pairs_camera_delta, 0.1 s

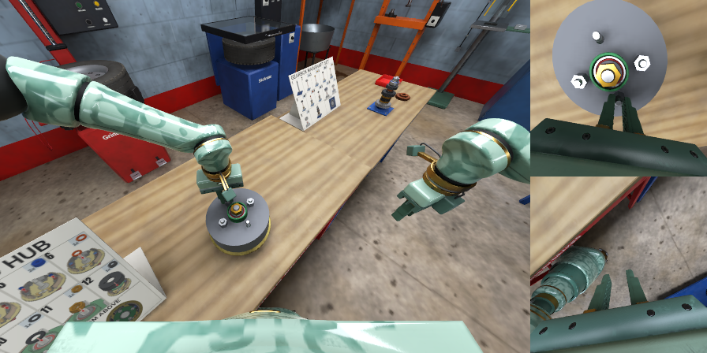R 345 91 440, 0 65 76, 93 -28 23, 27. L -116 67 537, 0 64 77, -97 17 -15, 14. Base. Head 0 50. Camera 585, 0 -64 -77

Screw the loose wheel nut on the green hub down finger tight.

R: position x=+0 y=+0 z=+1 rotation rx=-0.1 ry=+0.0 rz=+0.0 | L: position x=-1 y=+5 z=+5 rotation rx=-0.1 ry=+18.8 rz=+23.1 grip=+1 | base forward=+0 left=+0 turn_left=+0.0
